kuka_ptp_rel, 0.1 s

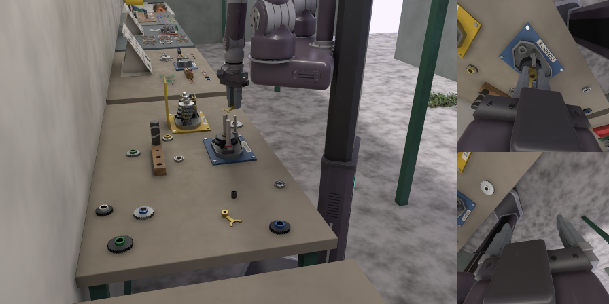R joints 54 20 9 127 1 24 -55, 239 -434 311, 0 0 -100, 0 -100 0, 94. L joints -49 8 75 82 0 15 -62, 246 -27 164, 0 1 -100, -93 37 1, 19. Torso joints 925. Base. Camera -217 1331 648, 31 -85 -43, -94 -33 -1

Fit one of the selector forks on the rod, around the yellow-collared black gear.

L: PTP_REL {A1 0.05, A2 0.79, A3 0.17, A4 -0.52, A5 0.82, A6 -0.32, A7 -1.09}
L: GRIP(0.0)
